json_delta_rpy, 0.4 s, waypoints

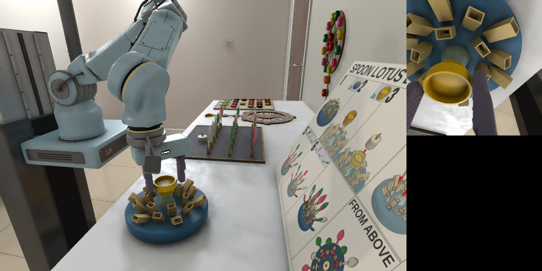R 476 -319 82, 0 0 -100, -74 -67 0, 56. Camera 663 -674 315, -21 92 -33, 98 21 -4

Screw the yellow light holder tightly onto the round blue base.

{"arm": {"position": {"x": 20.1, "y": -7.8, "z": 0.4}, "rotation": {"roll": 0.0, "pitch": 0.0, "yaw": 49.4}}}
